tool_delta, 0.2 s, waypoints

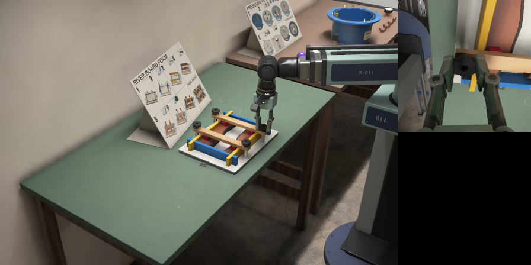R 220 912 1477, 0 100 0, -89 0 46, 28. Base. Camera 994, -1 54 84, 100 1 0

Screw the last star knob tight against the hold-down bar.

R500500500500500533472 B500500500
